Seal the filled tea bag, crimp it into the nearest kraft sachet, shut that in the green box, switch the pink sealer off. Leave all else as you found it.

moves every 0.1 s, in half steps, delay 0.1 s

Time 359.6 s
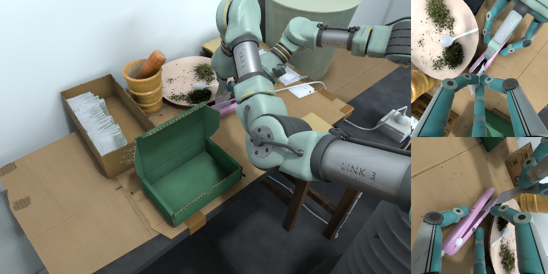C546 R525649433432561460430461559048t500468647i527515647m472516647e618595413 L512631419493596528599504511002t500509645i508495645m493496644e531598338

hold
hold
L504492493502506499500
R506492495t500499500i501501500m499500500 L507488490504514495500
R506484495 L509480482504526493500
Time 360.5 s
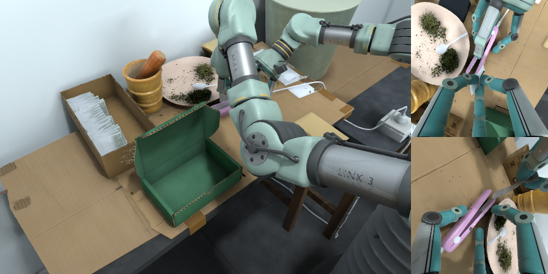C546 R525645432432562460429461559054t500465647i530517647m470518647e622596415 L514627416505595530600498491002t500509645i508495645m493496644e528599335

R527462487519472499500t500498500i502501500m498501500 L514470473506540487500
R528478483523466500500t500498500i502501500 L514472473504540487500
R528490483523464500500t500498500i502501500m498501500 L516472475504540487500
R528496483523464499500 L516472475504540487500
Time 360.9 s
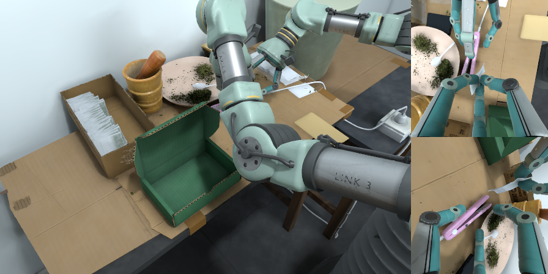C546 R529638431438566457422455543059t500462647i532519647m468519647e626593419 L517622411520593530594491466002t500509645i508495645m493496644e524597332

R528498481523464499500t500498500i502501500m498501500 L516470475503538488500
R527498481525464499500 L516470475503540488500
R528498481525464501500t500498500i502501500m498501500 L516472475504540487500
R527496481525464501500 L516472475506540487500e482468499
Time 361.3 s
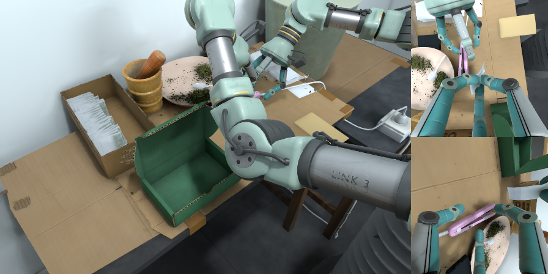C546 R534639428449573454415451518063t500460647i534520647m466520647e626591420 L520618407534590526582485444002t500509645i508495645m493496644e521594331

R528496481523464499500t500498500i502501500m498501500 L516472473506540487500e478464496
R526496483523464499500 L519470470506540487500e477462493
R526498483523464499500t500498500i502501500m498501500 L526474462503538488500e477468487
R527498481523464499500 L541480447503532490500e472488469
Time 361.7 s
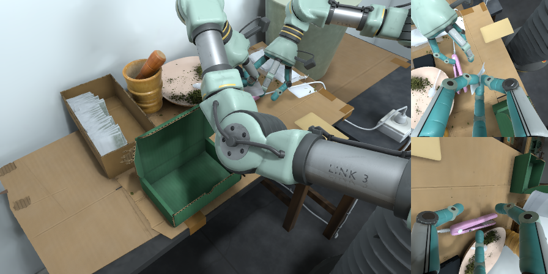C546 R539639425459579455414450491067t500458647i536521647m464521647e627590421 L523613403547586519564482425002t500509645i508495645m493496644e517588329

R528498481525464499500t500498500i502501500m498501500 L555486433502524492500e466506446
R528498481525464499500 L568494418
R527498481523466500500t500498500i502501500m498501500 L575502409
R527498481523466500500 L572506413499502498500
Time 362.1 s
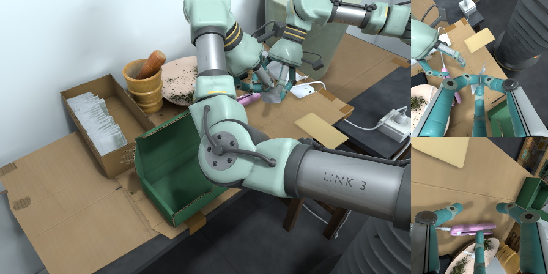C546 R544639422469586460419454464071t500456647i538521647m463522647e629590422 L532610392553584512550481415002t500509645i508495645m493496644e511588320

R527498481523464500500t500498500i502501500m498501500 L564506425e489534447
R526498483525464499500 L547504445e496526465
R526498483523464499500t500498500i502501500m498501500e505490506 L532502463
R528498483523466499500 L518498480
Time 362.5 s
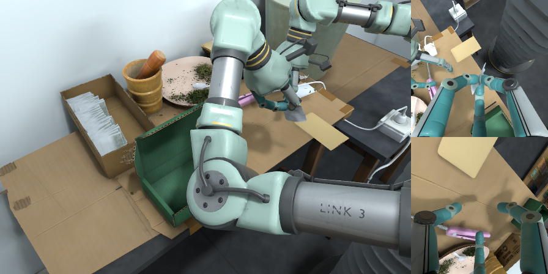C546 R549639419477592467430461441075t500454647i539522647m461523647e631589423 L544612378554584512549480415002t500509645i508495645m493496644e507594309

R528498483523464499500t500498500i502501500m498501500
R528498481525464499500
R527498481525464501500t500498500i502501500m498501500
R527498481523464500500 L501498498
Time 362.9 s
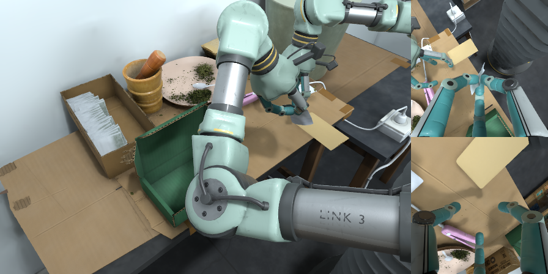C546 R554640417484596477445472421079t500453647i541523647m459524647e633588425 L546612376554583511549480415002t500509645i508495645m493496644e507595307

R528500481523464499500t500498500i502502500m498501500
R528500481523466499500
R528498481525466499500t500498500i502501500m498501500
R527498481523466500500
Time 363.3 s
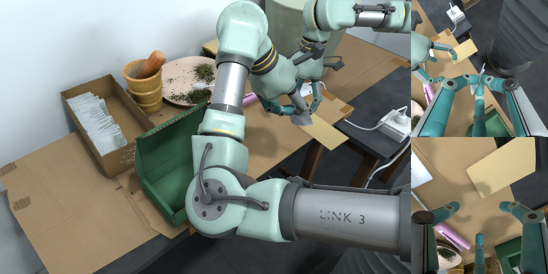C546 R559640414488599489465485408083t500451647i543525647m457525647e636588426 L546612376554583511549480415002t500509645i508495645m493496644e507595307

R528498481523464500500t500498500i502501500m498501500
R528500481523464499500
R528500481525464499500t500498500i502501500m498501500
R527500481525464499500
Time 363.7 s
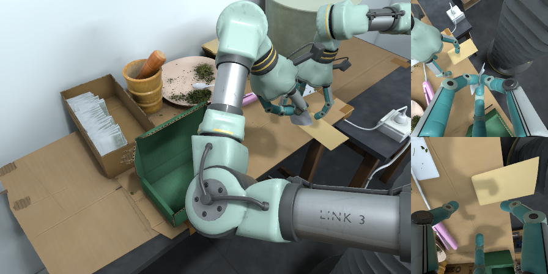C546 R563640411489599501486499401087t500449647i545526647m456526647e638588427 L546612376554583511549480415002t500509645i508495645m493496644e507595307

R528498481523464499500t500498500i502501500m498501500
R528500481523466499500
R528498481523466500500t500498500i502501500m498501500
R528500481523464500500t500498500
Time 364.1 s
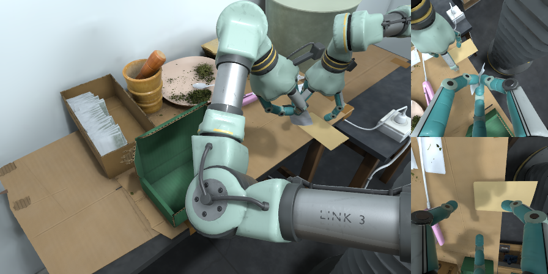C546 R568641408487598513509515401091t500447647i546527647m454527647e640588427 L546612376554583511549480415002t500509645i508495645m493496644e507595307

R528500481523464499500t500498500i502501500m498501500e509516497
R529500479525464499500e511516497
R529500479525466499500t500498500i502501500m498501500
R528500481525466501500
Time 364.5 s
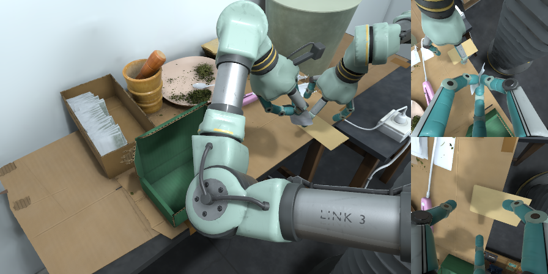C546 R573641405483595525530529409095t500445647i548527647m452528647e642590427 L546612376554583511549480415002t500509645i508495645m493496644e507595307

R528500483523466500500t500498500i501501500m498501500 L502498499
R523500484519472499500t500499500
R518498489515478500500
R511500491509488498500
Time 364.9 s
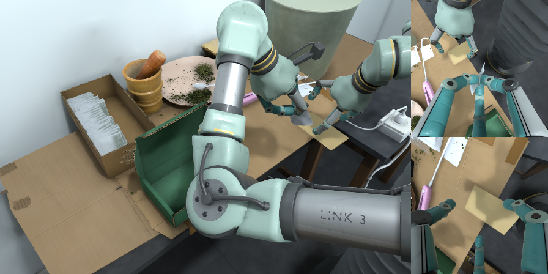C546 R577641403477591534548541422098t500443647i549528647m451529647e644591427 L546612376554583511549480415002t500509645i508495645m493496644e507595307

R507498496
hold
hold
hold
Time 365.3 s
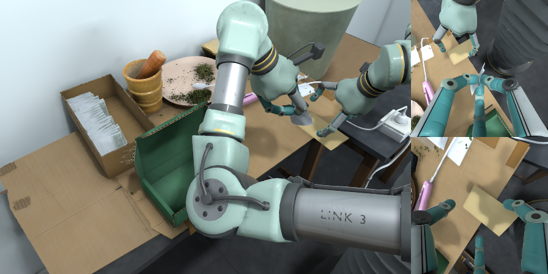C546 R579641402475590536552544427099t500443647i549528647m450529647e645591427 L546612376554583511549480415002t500509645i508495645m493496644e507595307

hold
R501498498
R499500502 L502498501
R498500501
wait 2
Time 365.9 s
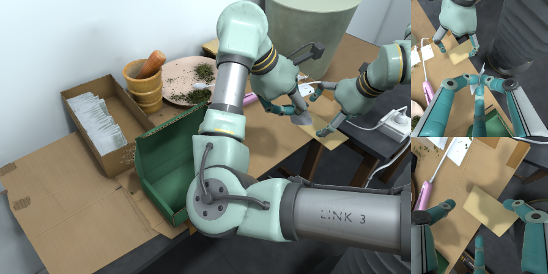C546 R578642402476590536552544427099t500443647i549528647m450529647e645591427 L546612376554583511549480415002t500509645i508495645m493496644e507595307

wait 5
R502504499
R502512499
R504522499
R504526499
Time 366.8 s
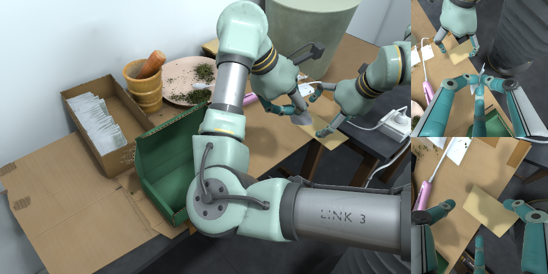C546 R578643402476590536552544427099t500443647i549528647m450529647e645592427 L546612376554583511549480415002t500509645i508495645m493496644e507595307

R504530499
R502530499500498500500
R502524499
R502518499t500503500i498499500m503499500
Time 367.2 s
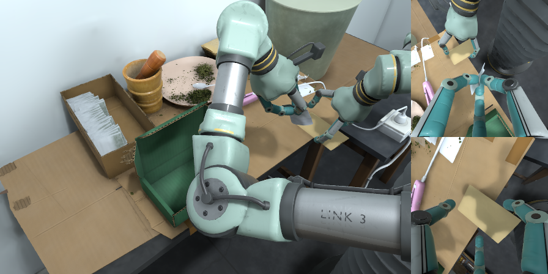C546 R579649402476590536552544427099t500443647i549528647m450529647e647597425 L546612376554583511549480415002t500509645i508495645m493496644e507595307

R502510499t500502500m502499500
R503504497t500503500i497499500m502498500
Rt500501500i499499500m501499500e504512495
R504500495i499499500m501499500
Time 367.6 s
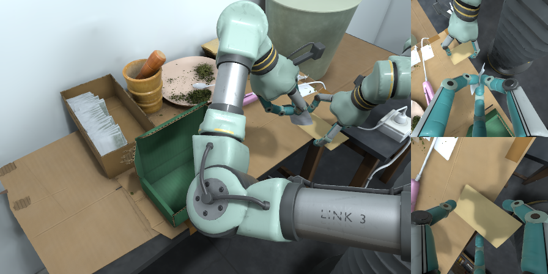C546 R579651402475590536553544427095t500445647i548528647m452528647e648599425 L546612376554583511549480415002t500509645i508495645m493496644e507595307

Rt500499500
Ri498499500m502499500
R501496498t500502500m502499500
Rt500501500
Rt500501500i499499500
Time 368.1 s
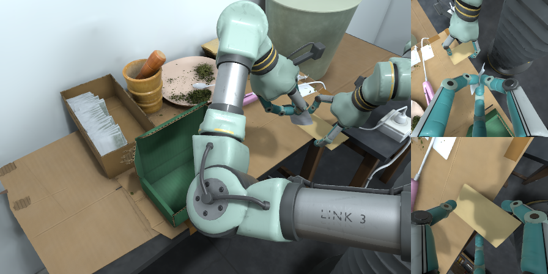C546 R579652402475590536553544427091t500446647i546526647m454526647e648600424 L546612376554583511549480415002t500509645i508495645m493496644e507595307

Ri498499500m502499500
hold
Rt500501500
hold
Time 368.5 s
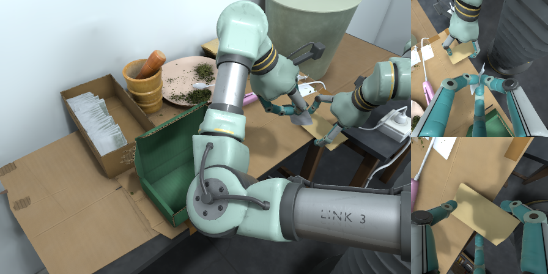C546 R579652402475590536553544427090t500446647i545526647m455526647e648600424 L546612376554583511549480415002t500509645i508495645m493496644e507595307

hold
Rt500501500i500501500m500501500
hold
hold
Rm501500500
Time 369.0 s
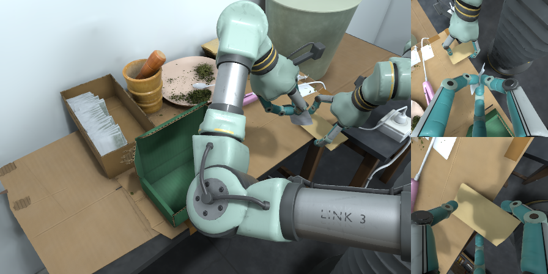C546 R579652402475590536553544427089t500447647i545526647m454526647e648600424 L546612376554583511549480415002t500509645i508495645m493496644e507595307

hold
Ri499500500
Ri499499500m501499500
hold
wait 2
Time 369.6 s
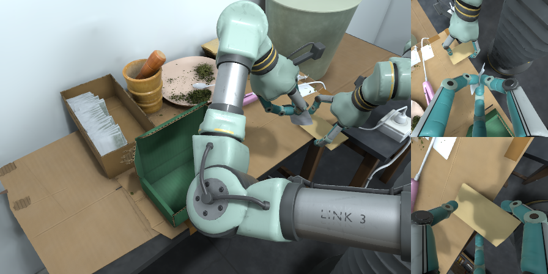C546 R579652402475590536553544427089t500447647i546526647m454526647e648600424 L546612376554583511549480415002t500509645i508495645m493496644e507595307

R500492500495500496500
R499488502488500492500m502500500
R497484503483504489500
R495484503479508487500
R492486500479512487500
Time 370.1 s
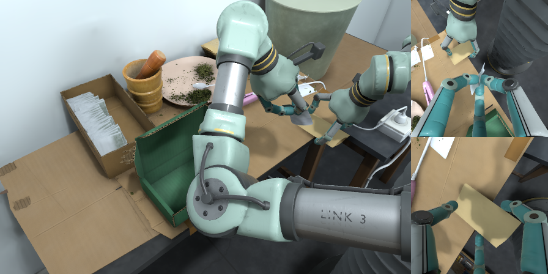C546 R579650402479593531554537424089t500448647i546526647m455526647e647598425 L546612376554583511549480415002t500509645i508495645m493496644e507595307

R490488499481514488500
R490490499481514488500i498500500
R490490499480516490500m501499500
R490492499482516491500
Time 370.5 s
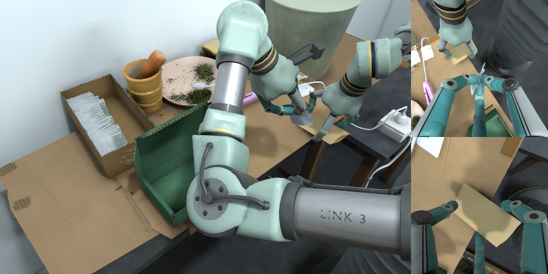C546 R577649402489597520550523416089t500448647i545526647m455526647e644593426 L546612376554583511549480415002t500509645i508495645m493496644e507595307

R489492501482518491500
R489490501484518491500
R489490501483520493500
R489490501483520493500
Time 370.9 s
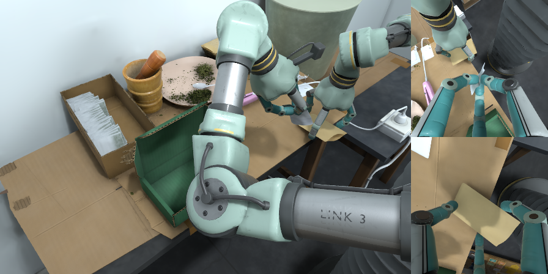C546 R575648402496600509541510409088t500448647i545526647m455526647e641590426 L546612376554583511549480415002t500509645i508495645m493496644e507595307

R489488501485522495500
R489488501485522495500
R489490501485522495500
R491490503485522495500m501500500
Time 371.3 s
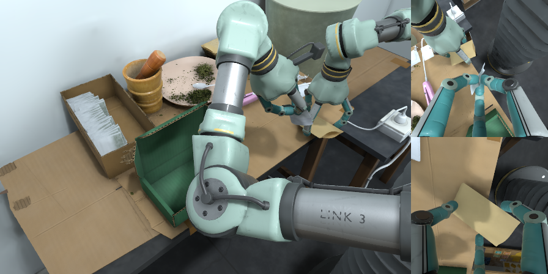C546 R573646402500600499529499404088t500448647i545526647m455526647e639588427 L546612376554583511549480415002t500509645i508495645m493496644e507595307

R491490503486522498500
R491490503486522498500
R490490505484522497500
R490490505484520499500i499499499
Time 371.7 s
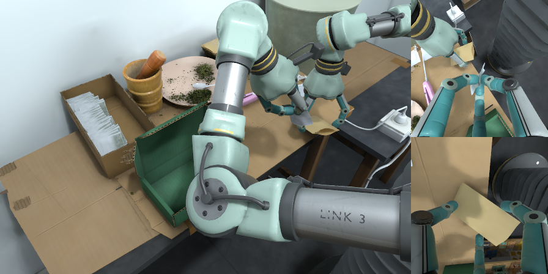C546 R571645402502599490515489402088t500448647i545526647m455526647e638587427 L546612376554583511549480415002t500509645i508495645m493496644e507595307

R492490506484520499500m501501499
R494492507484520499500
R493490508484522499500
R495490509483520501500
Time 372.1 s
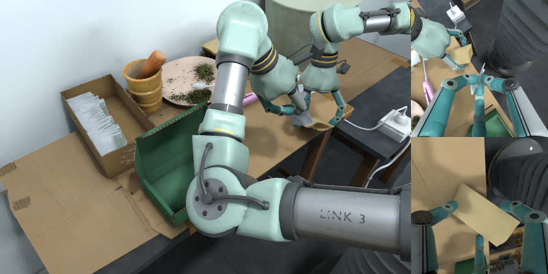C546 R569644403501598479502479402088t500448647i545525646m455526646e638587427 L546612376554583511549480415002t500509645i508495645m493496644e507595307

R497490512480518503500i500501501
R499490510479516502500m500499501
R499490512478516504500
R499490512478516504500
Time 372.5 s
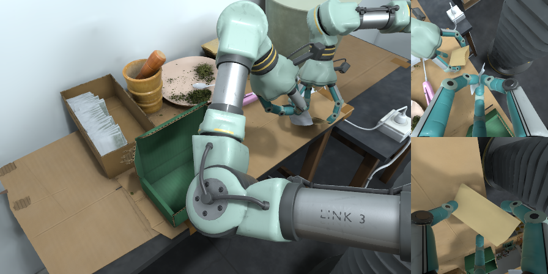C546 R568642405497594467491467406089t500448647i545526647m455527646e640587427 L546612376554583511549480415002t500509645i508495645m493496644e507595307

R499492512478514504500
R500492513478514504500m501500500 L507496506
R502492513478514504500 L511494514
R502492513477514506500 L521490527
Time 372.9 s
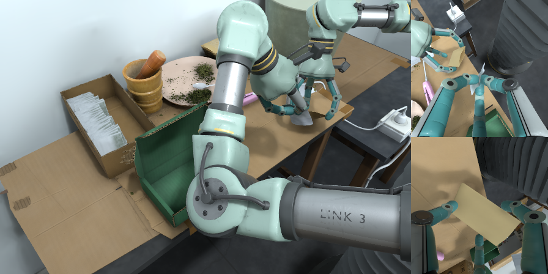C546 R567641407492589455483454413089t500448647i545526647m454526647e642589428 L546612376554583511549480415002t500509645i508495645m493496644e507595308

R502492513477514506500 L527488537
R502494513479514506500i499499500 L533484545
R504494514479516506500m502500500 L532484547e527494556
R505494512479516508500 L534484548
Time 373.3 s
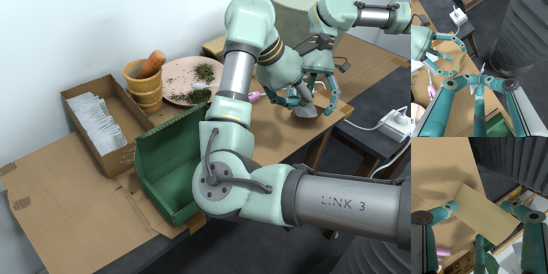C546 R567640410484581444477442422089t500448647i545526647m455526647e645591428 L550611383554583511549480415002t500509645i508495645m493496644e509593314

R505494512479514508500 L534486548
R503494511481512507500 L532486547
R504496507484510506500 L531486544
R503496503491508503500 L525486536
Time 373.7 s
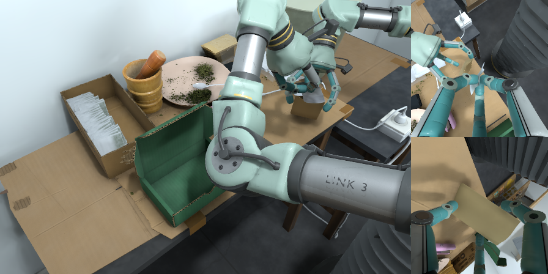C546 R567639412475573436474431432089t500448647i545526647m455526647e649594427 L556608392554583511549479415002t500509645i508495645m493496644e514592324

Ri498500500m501499500 L518490524
L511492512
hold
hold
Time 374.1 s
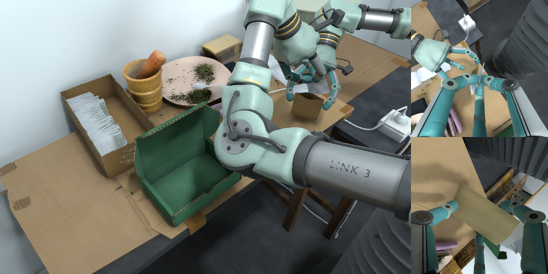C546 R568638413472569434472428436088t500448647i545526647m455526647e650595427 L559607397554583511549480415002t500509645i508495645m493496644e517589329

R501498498
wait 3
R499496496 L499498498
Ri499500499 L499498496
Rm500500499
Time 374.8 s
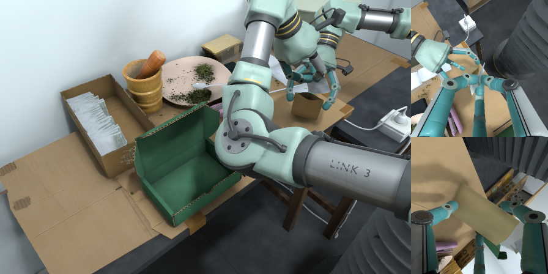C546 R568639413472570434472428436088t500448647i545526647m455526647e650595427 L559607398554583511549480415002t500509645i508495645m493496644e517589329

L499498496
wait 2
Ri500500501
Rm501500501
hold
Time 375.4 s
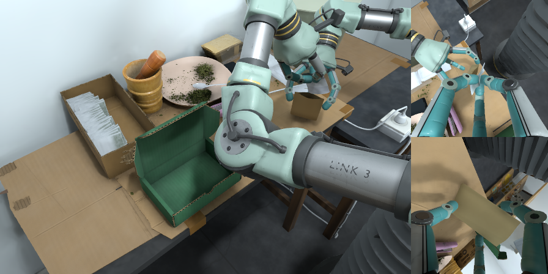C546 R567638413472570434472428436089t500448647i545526646m454526646e650595427 L559607397554583511549480415002t500509645i508495645m493496644e517590329

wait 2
L503500497503496503500e508516500
Rm502500500 L508506494507492504500e508526494
Ri499499500 L510512495511490505500
L508514494511490505500
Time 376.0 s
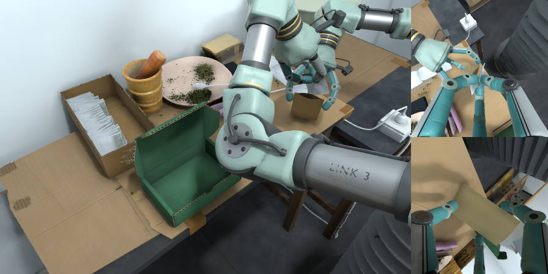C546 R567638413472570434472428436089t500448647i545526647m455526647e650595427 L559607397553584514551482416002t500509645i508495645m493496644e518592328

R501498496m501500500 L504514499509494505500
L501516504
L500516508
L498514508501498502500
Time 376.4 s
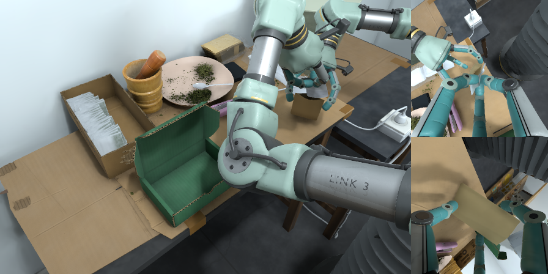C546 R567638413472570434472428436089t500448647i545526647m455526647e650595427 L560611398549584521555488417002t500509645i508495645m493496644e519596326

L492508506504496507500
L488502507505494510500
L486500504505494512500
Ri498500500 L486498504505494512500
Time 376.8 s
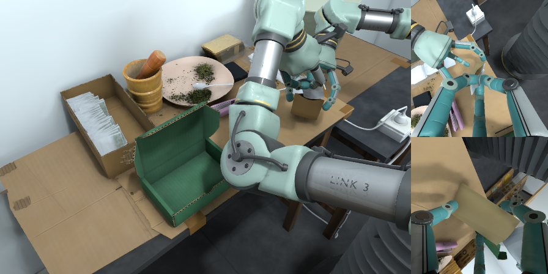C546 R567639413472570434472428436089t500448647i545526647m455526647e650595427 L559613399546586523557491418002t500509645i508495645m493496644e520598326

hold
Ri498500499
hold
hold
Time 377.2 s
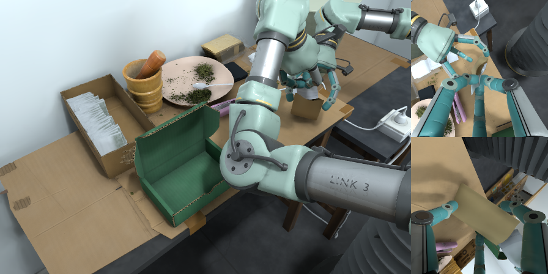C546 R567639413472570434472428436088t500448647i545526647m455526647e650595427 L557613400541587526559496420002t500509645i508495645m493496644e519597326

hold
Rm500500499
hold
Ri500500501
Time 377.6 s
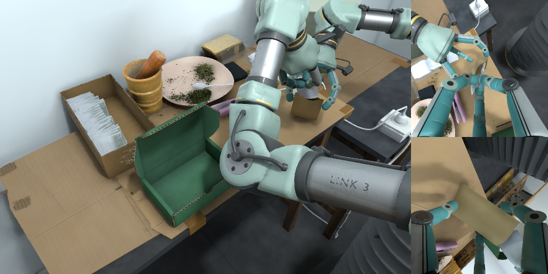C546 R567639413472570434472428436088t500448647i544526646m455526646e650595427 L557613400541587526559496420002t500509645i508495645m493496644e519597326

hold
hold
Rm501499501
Ri499500500
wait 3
L506500495503498505500
Rm501500500 L508500494505496510500
L514502494509492517500e508514500
L517502492510490522500e510514503
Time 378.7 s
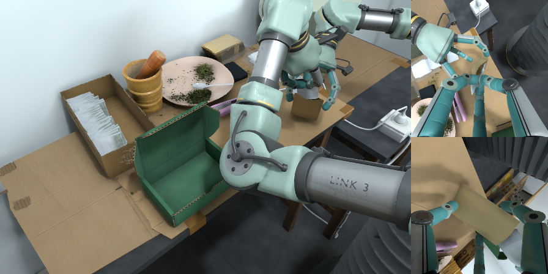C546 R567639413472570434472428436089t500448647i545526647m455526647e650595427 L558613400539588527560498420002t500509645i508495645m493496644e519598326

L519502493510490522500
L514502494508492517500
L507500496505494512500
L503498497503498505500
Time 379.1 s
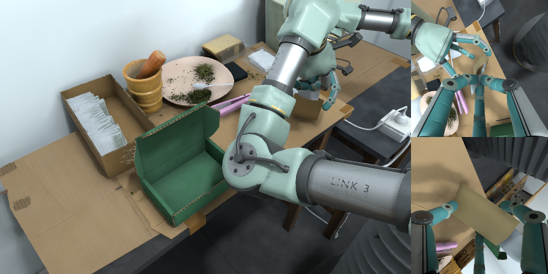C546 R567639413472570434472428436089t500448647i545526647m455526647e650595427 L560614400525590535564511424002t500509645i508495645m493496644e520599326

Ri500500499
hold
Rm501501500
hold
Ri499500500
Rm501500499
hold
Ri499500501 L501498496
L509502492505496506500
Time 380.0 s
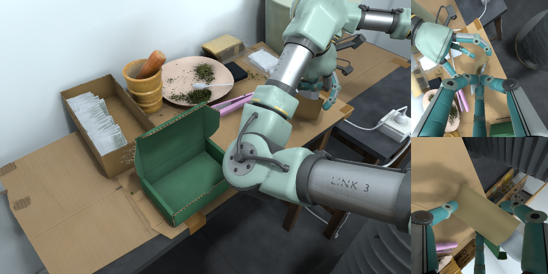C546 R567639413472570434472428436089t500448647i546526646m455526646e650595427 L560614400523590536564513425002t500509645i508495645m493496644e520599326

L517504491507492511500
R502496501495502503500i498499500 L519504499505496512500
R505496506490506505500m500500501 L514500510498502508500
R506498508486508506500 L509500519492506506500
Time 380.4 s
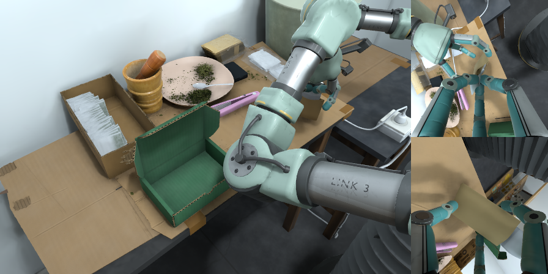C546 R567638413471569434472428437089t500448647i545526647m455526646e650595427 L562615399518590539566518427002t500509645i508495645m493496644e521600326

R505498510486508506500 L508500523490508505500
R505496506488506507500m501499500 L508502521490508505500
R503496503490506505500 L506506516493506504500
R504498501490506505500 L506508514493506504500
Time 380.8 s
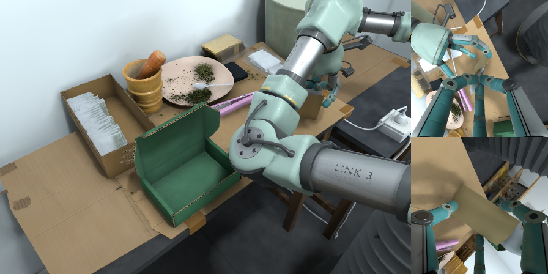C546 R568638415466562429473421445089t500448647i545526647m455526647e652597427 L564616403516593533562517423002t500509645i508495645m493496644e523597332

R504498501493506504500 L505508512493506504500e523500521
R503498503493506504500 L506508514493506504500
R503498503493506504500 L507508512493506504500
L504506507
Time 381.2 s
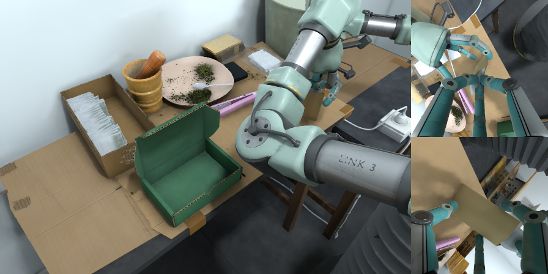C546 R568638415461557427473418450089t500448647i545526647m455526647e654599426 L565618406515595528559514420002t500509645i508495645m493496644e527596336

hold
L501498498
hold
hold
